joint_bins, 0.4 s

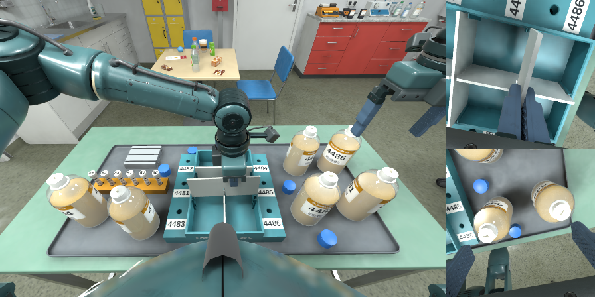R joints 103 69 -77 111 -76 112 -134, 382 -329 315, 0 0 -100, -1 -100 0, 110. L joints 105 12 -107 105 101 -70 1, 368 -27 159, 0 -6 -100, -100 -1 0, 3. Torso joints 421. Base. Head 0 45. Camera 111 0 531, 71 0 -71, 0 -100 0

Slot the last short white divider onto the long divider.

128 128 128 128 128 128 128 255 124 129 124 129 123 131 129 0 128 128 128 128 128 128
